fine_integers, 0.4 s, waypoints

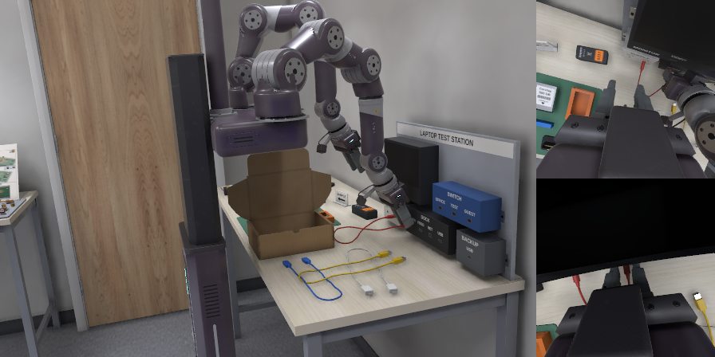R 463 -55 61, 45 0 -89, -1 -100 0, 24. L 384 96 212, 45 4 -89, 10 -100 0, 36. Base. Camera -247 -1296 540, 22 95 -22, 97 -25 -7
46330,-5531,6062,30550,-172,7239,2426,38414,9619,21170,-30288,-1510,-7282,3553,0,0,0

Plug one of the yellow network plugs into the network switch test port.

45269,-5579,8417,30591,-43,7181,2427,36185,10081,24115,-28897,-5992,-6931,3853,-9,3,0
